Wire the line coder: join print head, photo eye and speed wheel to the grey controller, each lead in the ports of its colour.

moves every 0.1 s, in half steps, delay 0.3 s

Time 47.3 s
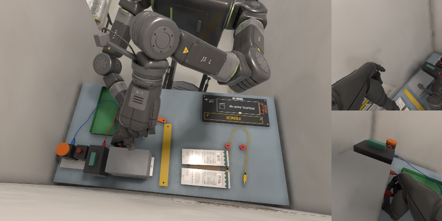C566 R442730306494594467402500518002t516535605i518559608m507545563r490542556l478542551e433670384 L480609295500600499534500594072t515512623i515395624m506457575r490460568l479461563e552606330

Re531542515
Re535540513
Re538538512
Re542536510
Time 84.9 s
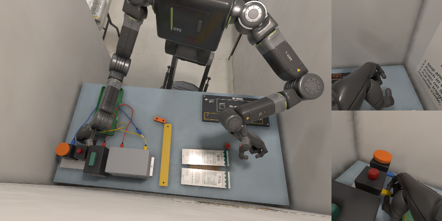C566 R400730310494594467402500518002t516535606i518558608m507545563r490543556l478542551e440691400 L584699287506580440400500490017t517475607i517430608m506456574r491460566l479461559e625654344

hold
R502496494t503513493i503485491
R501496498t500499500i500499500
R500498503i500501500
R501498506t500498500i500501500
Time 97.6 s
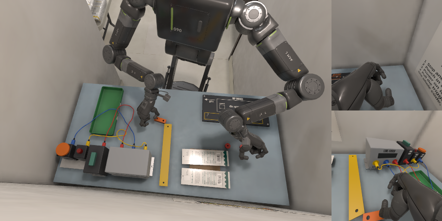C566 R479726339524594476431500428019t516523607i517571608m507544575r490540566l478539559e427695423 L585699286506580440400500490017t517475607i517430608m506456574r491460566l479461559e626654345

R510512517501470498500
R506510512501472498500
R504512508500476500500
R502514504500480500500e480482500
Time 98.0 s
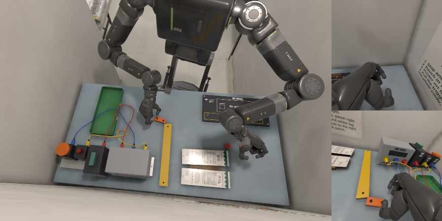C566 R483729344529594483450500414019t516523607i517571608m507544575r490540566l478539559e422692427 L585699287506580440400500490017t517475607i517430608m506456574r491460566l479461559e626654345

R500512500498482499500
R498508499
hold
R499498502500500500500
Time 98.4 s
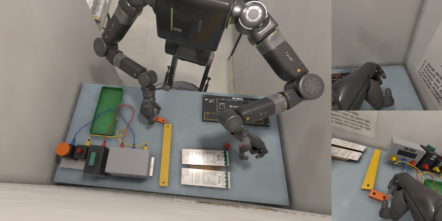C566 R484732346532594488465500406019t516523607i517571608m507544575r490540566l478539559e418688428 L585699287506580440400500490017t517475607i517430608m506456574r491460566l479461559e625654345

hold
R500500500
R508514499
R518530496t501503500i501497500
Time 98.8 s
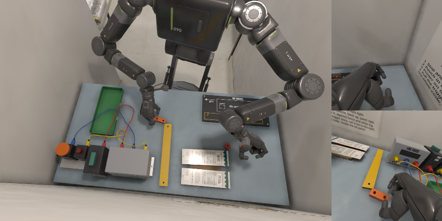C566 R484733346532594489468500405019t516523607i517571608m507544575r490540566l478539559e417688428 L585699287506580440400500490017t517475607i517430608m506456574r491460566l479461559e625654345

R515538496t501505500i501495500
R511538498
R504524501i500495500
Ri500495500
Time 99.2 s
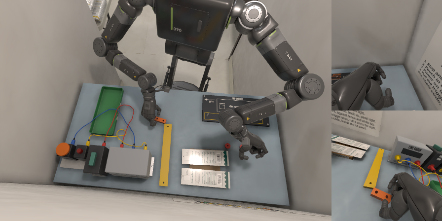C566 R487737345532594489468500405017t517524607i517570608m507544575r490540566l478539559e421691428 L585699287506580440400500490017t517475607i517430608m506456574r491460566l479461559e625654345

Rt499497499i500495500
Ri501495500
Rt500497500i501495500
Rt500501500i500499499
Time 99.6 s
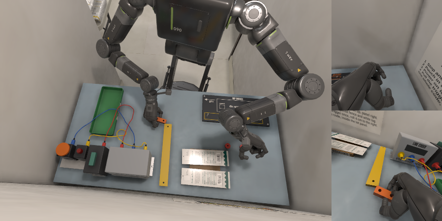C566 R487740344532594488468499405011t517527607i518563608m507544573r490540566l478539559e422692428 L585699287506580440400500490017t517475607i517430608m506456574r491460566l479461559e625654345

R500498507503498500500t500504499i500498498m499500500r500500499l501501499
R500492510503494500500t501507498i501497497m500500497r500500497l501500497
R503486510501486498500i501495498l501500497
R509482511498478499500t500502500i500497499m500500497r500500497l501500497
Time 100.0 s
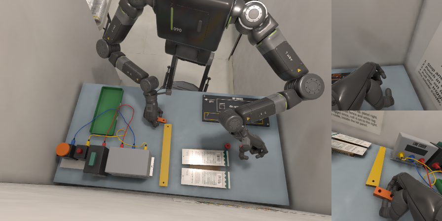C566 R488740344532594488468499405012t517525606i518560608m507543573r490540566l478539559e422692428 L585699287506580440400500490017t517475607i517430608m506456574r491460566l479461559e625654345

R517488517498472499500t499499500i500497499m500500497r500500497l500500498
R525494523500468500500t499499499m500500497l500501498
R532496528500466500500r500501498e483480483
R536498528500466500500t500502499i501496499m500501499
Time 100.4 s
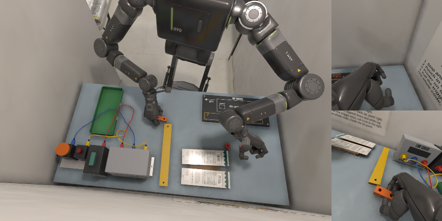C566 R489738347533594493480500402009t518528607i518562608m506543569r490540562l479539556e418689427 L585699286506580440400500490017t517475607i517430608m506456574r491460566l479461559e625654345

R533498526500466500500
R528498523501468498500
R520504517501472498500
R514510512500478500500
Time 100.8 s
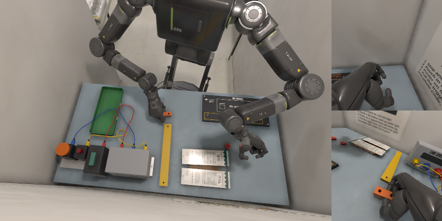C566 R497738353534594502505500400010t517527606i518561608m506544567r491541560l479540554e416685424 L585699287506580440400500490017t517475607i517430608m506456574r491460566l479461559e625654345

R507514507500488500500
R502514504
R500508503
Rr499501499
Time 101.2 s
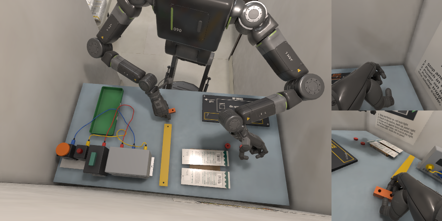C566 R501739356533594508524500403010t517528607i518561608m506544567r491541560l479540554e415683421 L585699286506580440400500490017t517475607i517430608m506456574r491460566l479461559e626654345

Rt500503499i501495498m500500499l500501499
R499504502r499501498
Rm500500499
R499500502t500500499i500498499r501500500l500499500
R499498502t500499500i499500500m500500501r500500501l500499501
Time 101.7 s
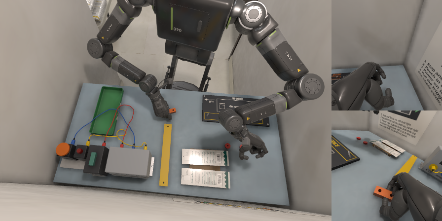C566 R501741356533594508524500403009t518528606i519561608m506544566r490542559l479541554e415684421 L585699287506580440400500490017t517475607i517430608m506456574r491460566l479461559e625654345

Rt499498500i499501500
R499496502t499497500i500502500
R499488502t499497500i500503500
R497476500t499494500i499507500m500500501r500499501l501500501
R494462498t498490501i498513499m500499504r500498503l501499502
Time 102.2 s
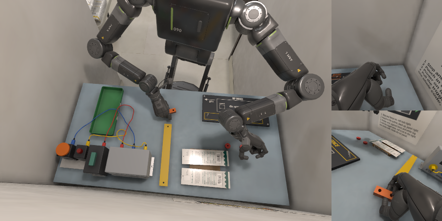C566 R501741356533594508524500403011t517527607i518562608m506544567r490542559l478540554e415684421 L585699286506580440400500490017t517475607i517430608m506456574r491460566l479461559e625654345

R491452496500504500500t497486508i497516504m500499505r500499505l501499503
R483448490500514497500t499487512i498514508m500500505
R472448485500524497500t500494507i499509508r500501503l500500502
R462446481500530497500t499498502m500500502r500500502l500500502e487488508
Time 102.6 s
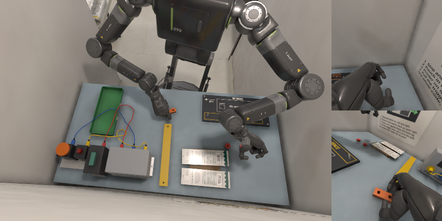C566 R500735356533594508524500403025t516518607i517573608m506543569r490540561l479539556e413681420 L585699286506580440400500490017t517475607i517430608m506456574r491460566l479461559e625654345

R457446477501534496500e487486505
R459450475501536496500t500500499m500500501e491492506
R465456480500536497500l500500501e498498503
R473466486500532497500
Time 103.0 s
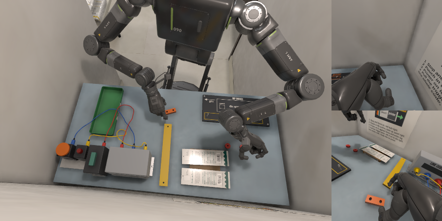C566 R494723352536593502505500400040t514509616i515585617m506543573r490540565l479539559e410679422 L585699287506580440400500490017t517475607i517430608m506456574r491460566l479461559e625654345

R481476492500526497500
R491488496
R497496498500504500500
hold
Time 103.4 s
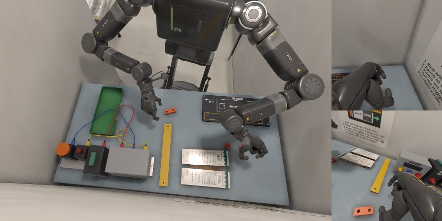C566 R487715348538592492480500402040t515509616i515585617m506544574r490540566l478539560e410679423 L585699286506580440400500490017t517475607i517430608m506456574r491460566l479461559e625654345

hold
R500498503
hold
hold
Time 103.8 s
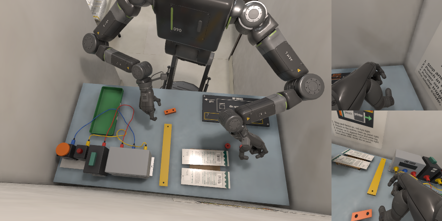C566 R486714347538592491476500403040t515509616i515585617m506544574r490540566l478539560e411679423 L585699286506580440400500490017t517475607i517430608m506456574r491460566l479461559e625654345

hold
hold
hold
hold
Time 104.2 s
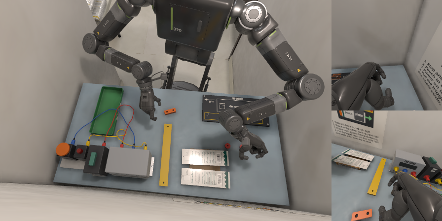C566 R487714347538592491476500403040t515509616i515585617m506544574r490540566l478539560e411679423 L585699286506580440400500490017t517475607i517430608m506456574r491460566l479461559e625654345

hold
hold
hold
hold
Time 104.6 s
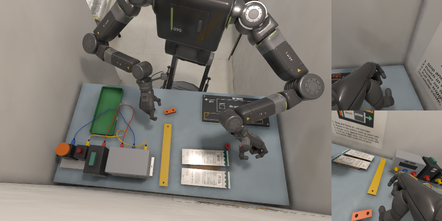C566 R487714347538592491477500403040t515509616i515585617m506544574r490540566l478539560e411679423 L585699286506580440400500490017t517475607i517430608m506456574r491460566l479461559e625654345

done
